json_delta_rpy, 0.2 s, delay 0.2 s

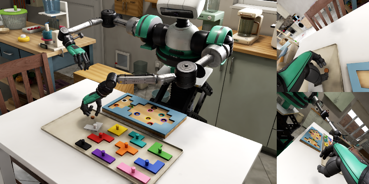R 385 -427 163, 5 27 -96, 18 95 27, 26, tips 15 26 124, 23 67 125, 7 67 125, -9 40 66, -21 39 59. L 560 -216 33, 0 0 -100, -39 92 0, 24, tips 15 -27 124, 23 -66 125, 6 -66 125, -10 -40 67, -21 -39 60. Base. Camera 1394 571 737, -75 -47 -46, -55 84 3

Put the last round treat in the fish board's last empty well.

{"left": {"position": {"x": 0.3, "y": -0.4, "z": -2.9}, "grip": 0.12, "thumb": {"thumb_x": 0.1, "thumb_y": -1.1, "thumb_z": 0.0}, "index": {"index_x": 0.0, "index_y": 3.3, "index_z": 0.0}, "middle": {"middle_x": 0.0, "middle_y": 2.8, "middle_z": 0.0}}}
